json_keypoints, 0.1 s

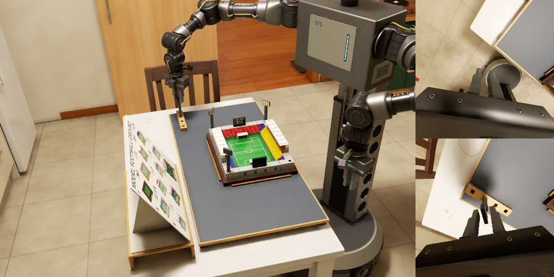R 489 -566 149, 0 0 -100, -36 93 0, 24. L 401 359 187, 0 0 -100, 1 -100 0, 15. Base. Camera 1333 978 1090, -45 -70 -56, -82 57 -6
{"right": {"points": [489.1, -565.9, 269.5, 497.1, -586.2, 149.5, 481.4, -545.4, 149.5]}, "left": {"points": [401.4, 359.5, 306.5, 401.5, 342.0, 186.5, 401.2, 376.7, 186.5]}, "base": [0.0, 0.0, 0.000]}

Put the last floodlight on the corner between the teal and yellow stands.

{"right": {"points": [489.1, -566.0, 269.3, 493.0, -575.2, 149.3, 485.8, -556.5, 149.3]}, "left": {"points": [401.1, 359.8, 306.4, 401.4, 342.3, 186.5, 401.1, 377.0, 186.4]}}
